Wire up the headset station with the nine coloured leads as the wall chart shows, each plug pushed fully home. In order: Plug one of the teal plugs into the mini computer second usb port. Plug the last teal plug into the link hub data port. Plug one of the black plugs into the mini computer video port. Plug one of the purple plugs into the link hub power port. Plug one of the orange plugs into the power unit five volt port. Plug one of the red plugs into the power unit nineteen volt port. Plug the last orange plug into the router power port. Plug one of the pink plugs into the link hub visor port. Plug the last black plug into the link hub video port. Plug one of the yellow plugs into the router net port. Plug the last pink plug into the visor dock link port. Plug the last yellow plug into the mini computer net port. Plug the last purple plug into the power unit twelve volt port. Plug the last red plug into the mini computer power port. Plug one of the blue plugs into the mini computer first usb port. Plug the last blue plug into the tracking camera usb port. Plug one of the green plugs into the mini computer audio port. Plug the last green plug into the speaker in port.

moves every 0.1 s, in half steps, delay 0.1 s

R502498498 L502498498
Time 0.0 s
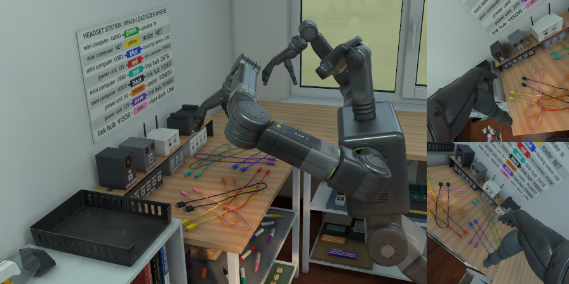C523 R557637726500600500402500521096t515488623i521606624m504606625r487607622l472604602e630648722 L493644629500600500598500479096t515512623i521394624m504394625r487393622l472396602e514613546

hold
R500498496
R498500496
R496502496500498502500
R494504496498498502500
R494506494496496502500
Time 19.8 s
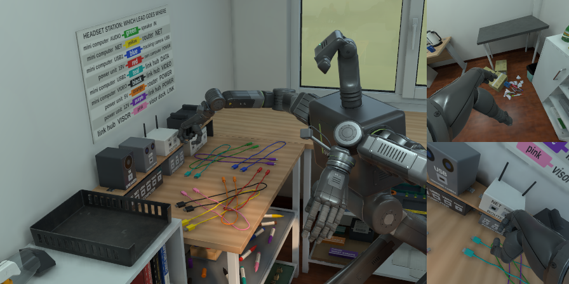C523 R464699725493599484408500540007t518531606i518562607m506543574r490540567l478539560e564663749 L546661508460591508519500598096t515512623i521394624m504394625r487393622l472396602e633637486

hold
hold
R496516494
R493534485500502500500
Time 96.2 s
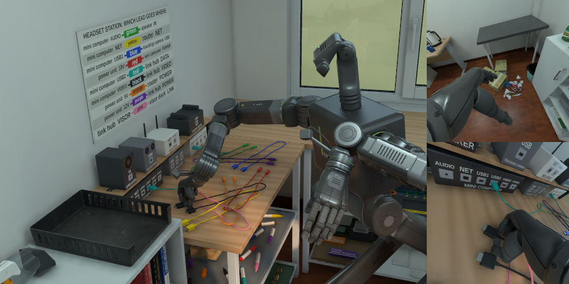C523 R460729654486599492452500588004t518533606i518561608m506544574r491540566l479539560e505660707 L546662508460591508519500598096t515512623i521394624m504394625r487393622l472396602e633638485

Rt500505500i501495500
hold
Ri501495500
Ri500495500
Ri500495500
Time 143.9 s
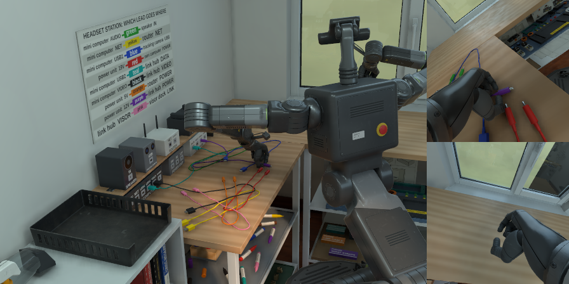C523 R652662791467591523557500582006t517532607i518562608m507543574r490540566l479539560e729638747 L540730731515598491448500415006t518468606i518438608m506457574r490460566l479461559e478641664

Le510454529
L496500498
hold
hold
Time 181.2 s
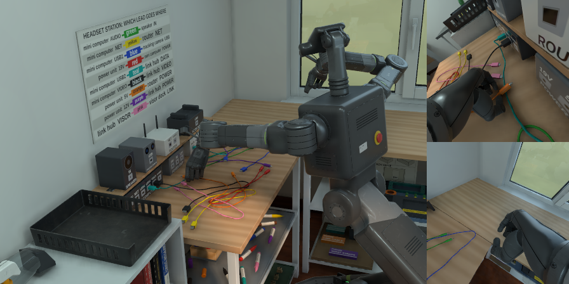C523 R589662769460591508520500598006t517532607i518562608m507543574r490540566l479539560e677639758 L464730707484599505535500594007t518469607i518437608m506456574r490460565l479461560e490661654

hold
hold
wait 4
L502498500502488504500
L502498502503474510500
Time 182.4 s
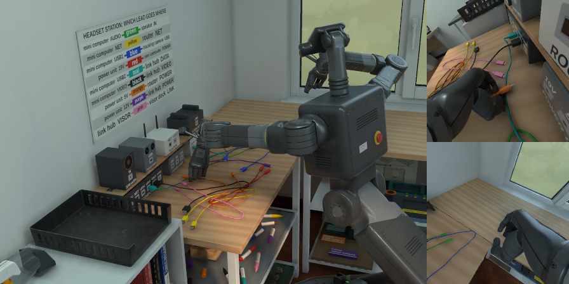C523 R589662769460591508521500598006t517532607i518562608m507543574r490540566l479539560e677639758 L464730708475597503512500599006t518468607i518438608m506456574r490460566l479461560e494663659

hold
Lt500498500i501503500
Lt500498499i501503499
Lt501492496i502508496m500500498r500500498l500499498
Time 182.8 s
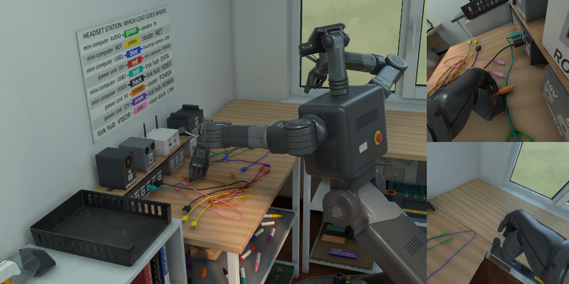C523 R589662769460591508520500598006t517532607i518562608m507543574r490540566l479539560e677639758 L464730707475597503511500599004t518467606i518440608m506456574r490460566l479461560e494663659

Lt500499499i500502499m499500500r500500501l501500500
Lt500495498i500506498m500500498r500500499l500500499
L496496498t499503502i499497502m500500501r500500501l500500501
L494496500t500501502i500500502
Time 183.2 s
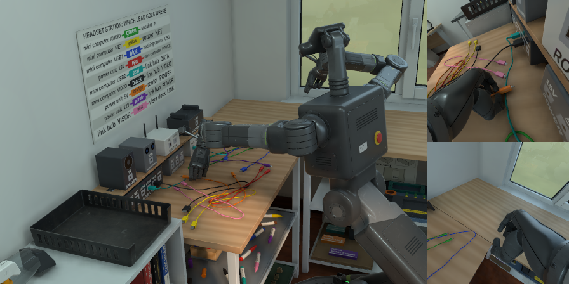C523 R589662769460591508520500598006t517532607i518562608m507543574r490540566l479539560e677639758 L464730707475597503511500599000t518463604i519444606m506456573r490460565l479461559e494663659

L494498500t500498499i500503499
Lt502485491i503515491m500500498r500500498l500500498
Lt504474482i506524482m500500497r500500497l501500497
Lt503477484i505521484m500500497
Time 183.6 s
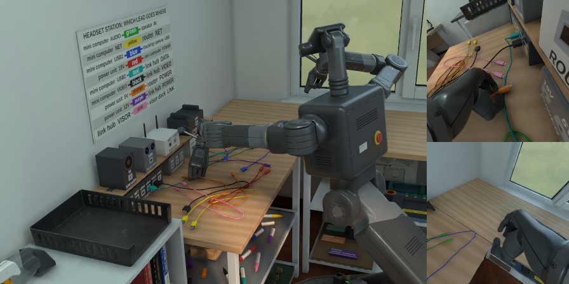C523 R589662769460591508520500598006t517532607i518562608m507543574r490540566l479539560e677639758 L463730708475597503511500599000t518461604i519446606m506457572r490460564l479461558e495663660

Lt503478485m500500497r500500497l501499497
Lt503477484i505521484m500500497r500500497
Li505522484m500500497l500500498
Lt504476482i505523482m500500497r500500497l500500498
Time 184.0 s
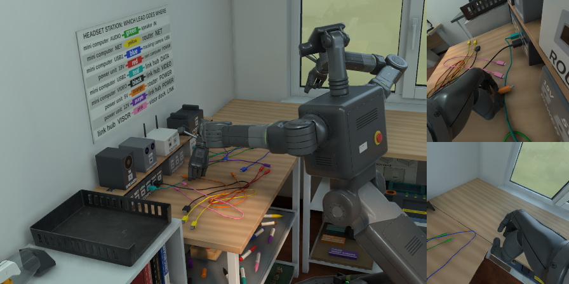C523 R589662769460591508520500598006t517532607i518562608m507543574r490540566l479539560e677639758 L463730708475597503511500599000t517460604i519446606m506456568r491460560l479460555e495663659

Lt505475481i506524481m500500497l500500498
L500494496t505474480i506524480m500500497r499499497l500499498
L500488496t505473479i506525479m500500497l500499498
L500478498m500499498
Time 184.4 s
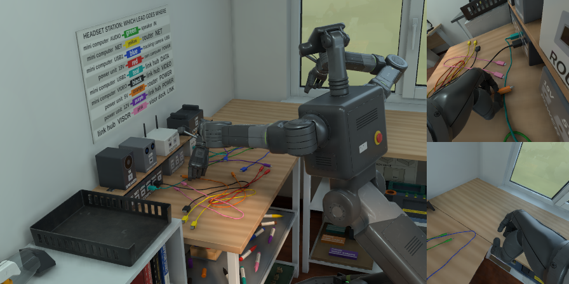C523 R589662769460591508520500598006t517532607i518562608m507543574r490540566l479539560e677639758 L463729707475597503511500599000t517460605i519446606m506456565r490459557l479459552e494662659

L500470498
L502462502502502500500m500499499r500499499l500499499
L505456508508508503500
L510462521514514503500
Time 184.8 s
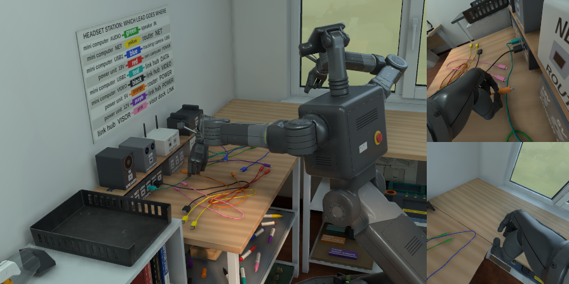C523 R589662769460591508520500598006t517532607i518562608m507543574r490540566l479539560e677639758 L464723709474596505513498599000t516460605i519446607m506455563r490458556l478458551e493658658

L514478533520520503500
L513498545522524504500
L508512549526528504500
L501520546526526502500
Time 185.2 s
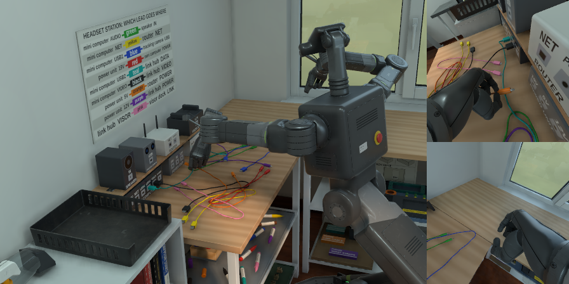C523 R589662769460591508520500598006t517532607i518562608m507543574r490540566l479539560e677639758 L465720716473594520526487596000t516459605i519446607m506455563r490458556l478458551e491656656

L493522542524524502500
L483522537518518501500
L476520530512512501500
L474514522
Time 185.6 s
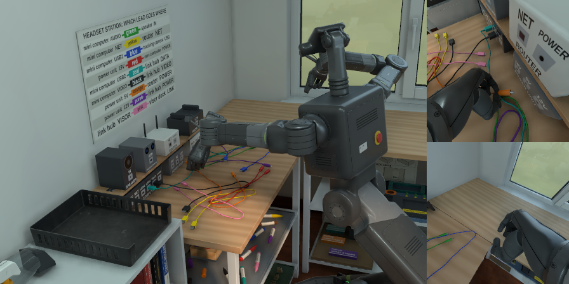C523 R589662769460591508520500598006t517532607i518562608m507543574r490540566l479539560e677639758 L463726726477590538541474587000t514459604i519447607m506455563r490458556l478458551e491659655

L483504511
L490498503
L496496498502500500500
hold
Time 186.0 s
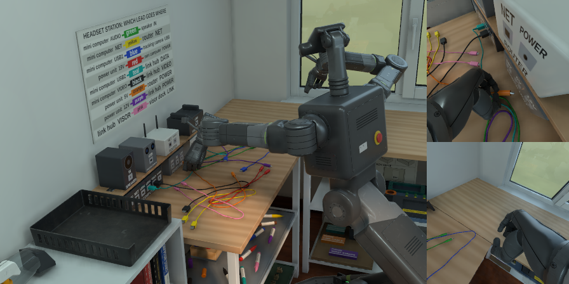C523 R589662769460591508520500598006t517532607i518562608m507543574r490540566l479539560e677639758 L460727728477589539541473587000t513459604i519447607m506455563r490458556l478458551e492659657

hold
L500498498
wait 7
L500498500500490500500
L500498500500480500500
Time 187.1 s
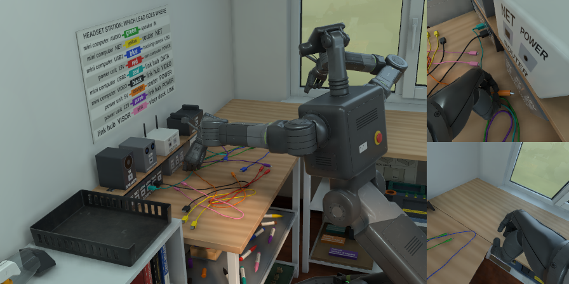C523 R589662769460591508520500598006t517532607i518562608m507543574r490540566l479539560e677639758 L460727728476589539540473588000t513459604i519447607m506455563r490458556l478458551e492660657

L500498502500476500500
L498498500500474500500
L498498500500474500500
L500500500500474500500
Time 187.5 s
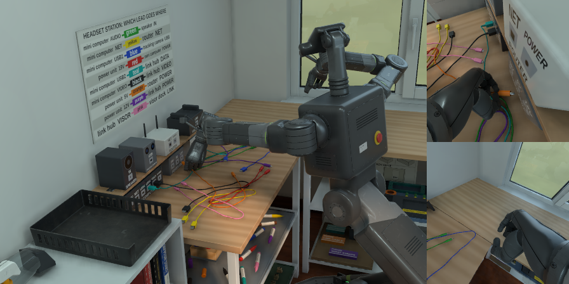C523 R589662769460591508520500598006t517532607i518562608m507543574r490540566l479539560e677639758 L460727728471589534526473593000t513458604i519447607m506455563r490458556l478458551e496660661

L500500500500476500500
L498500500500474500500
L498498502502474500500
L498498502502476500500
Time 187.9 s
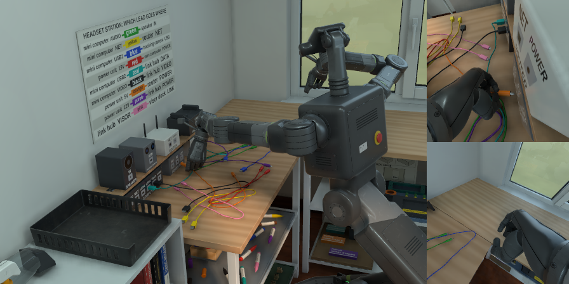C523 R589662769460591508520500598006t517532607i518562608m507543574r490540566l479539560e677639758 L459727729465589528507473596000t513458604i519447607m506455563r490458556l478458551e504662669

L498498502
L496498500500494500500
hold
hold
